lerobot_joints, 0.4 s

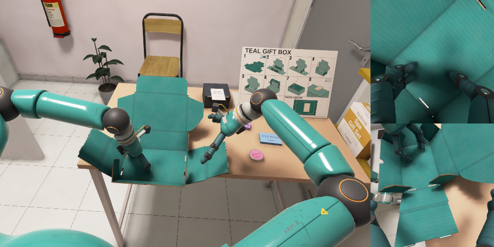R joints 122 85 -81 90 135 -71 30, 563 -203 119, 3 61 -79, 100 -3 1, 126, tips 0 -102 126, 12 103 128, -12 102 129. L joints 130 52 -86 111 -92 73 -38, 502 14 21, 23 -12 -96, -60 -80 -4, 64, tips 0 41 145, 12 -40 147, -12 -41 147. Torso joints 311. Base. Camera 6 -220 667, 74 12 -66, 19 -98 4
{"right_j1.pos": 121.7, "right_j2.pos": 85.0, "right_j3.pos": -80.7, "right_j4.pos": 90.2, "right_j5.pos": 134.9, "right_j6.pos": -71.1, "right_j7.pos": 29.8, "right_grip.pos": 100, "right_thumb_x.pos": 0.0, "right_thumb_y.pos": -101.7, "right_thumb_z.pos": 125.9, "right_index_x.pos": 11.5, "right_index_y.pos": 102.5, "right_index_z.pos": 128.5, "right_middle_x.pos": -11.5, "right_middle_y.pos": 102.5, "right_middle_z.pos": 128.6, "left_j1.pos": 129.6, "left_j2.pos": 52.4, "left_j3.pos": -86.1, "left_j4.pos": 111.3, "left_j5.pos": -92.4, "left_j6.pos": 73.2, "left_j7.pos": -38.2, "left_grip.pos": 51, "left_thumb_x.pos": 0.0, "left_thumb_y.pos": 40.9, "left_thumb_z.pos": 145.5, "left_index_x.pos": 11.5, "left_index_y.pos": -39.9, "left_index_z.pos": 146.7, "left_middle_x.pos": -11.5, "left_middle_y.pos": -40.5, "left_middle_z.pos": 146.6, "t1.pos": 310.7, "forward.pos": 0.0, "left.pos": 0.0, "turn_left.pos": 0.0}

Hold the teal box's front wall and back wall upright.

{"right_j1.pos": 120.4, "right_j2.pos": 77.6, "right_j3.pos": -84.9, "right_j4.pos": 83.0, "right_j5.pos": 135.0, "right_j6.pos": -77.1, "right_j7.pos": 22.3, "right_grip.pos": 100, "right_thumb_x.pos": 0.0, "right_thumb_y.pos": -102.1, "right_thumb_z.pos": 126.1, "right_index_x.pos": 11.5, "right_index_y.pos": 101.7, "right_index_z.pos": 128.8, "right_middle_x.pos": -11.5, "right_middle_y.pos": 102.8, "right_middle_z.pos": 128.4, "left_j1.pos": 128.4, "left_j2.pos": 51.5, "left_j3.pos": -87.2, "left_j4.pos": 111.1, "left_j5.pos": -93.8, "left_j6.pos": 72.4, "left_j7.pos": -37.5, "left_grip.pos": 53, "left_thumb_x.pos": 0.0, "left_thumb_y.pos": 45.4, "left_thumb_z.pos": 146.8, "left_index_x.pos": 11.5, "left_index_y.pos": -39.4, "left_index_z.pos": 146.8, "left_middle_x.pos": -11.5, "left_middle_y.pos": -35.7, "left_middle_z.pos": 147.8, "t1.pos": 309.8, "forward.pos": 0.0, "left.pos": 0.0, "turn_left.pos": 0.0}
